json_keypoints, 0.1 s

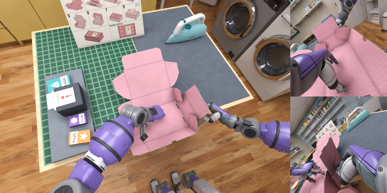R 355 -106 59, 16 94 -29, 98 -20 -9, 0, tips 21 44 80, 17 48 125, 6 44 74, -10 40 66. L 395 86 16, 1 0 -100, -19 98 0, 51, tips 13 -1 124, 13 -92 125, 6 -44 73, -10 -41 65. Base. Camera 222 236 719, 40 -19 -90, -32 -95 6
{"right": {"points": [335.0, -219.1, 94.0, 345.0, -104.0, 60.1, 364.5, -107.9, 58.3], "thumb": [21.5, 43.9, 80.3], "index": [17.1, 48.5, 124.7], "middle": [6.4, 43.6, 74.4], "ring": [-10.2, 40.1, 66.3]}, "left": {"points": [394.1, 86.6, 135.8, 388.2, 121.4, 15.7, 401.6, 51.3, 15.9], "thumb": [12.6, -1.4, 123.9], "index": [13.1, -91.9, 125.1], "middle": [6.3, -43.6, 72.7], "ring": [-10.0, -40.5, 65.1]}, "base": [0.0, 0.0, 0.000]}

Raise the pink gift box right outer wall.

{"right": {"points": [357.1, -208.9, 104.0, 351.3, -94.9, 65.6, 371.2, -96.4, 63.6], "thumb": [21.5, 43.9, 80.2], "index": [16.4, 48.4, 124.7], "middle": [6.2, 43.4, 74.9], "ring": [-10.1, 40.1, 66.2]}, "left": {"points": [391.6, 87.3, 128.1, 384.2, 122.8, 8.2, 397.4, 52.6, 7.9], "thumb": [14.7, -1.3, 124.1], "index": [14.5, -92.1, 125.4], "middle": [6.3, -43.6, 72.6], "ring": [-9.9, -40.5, 64.3]}}
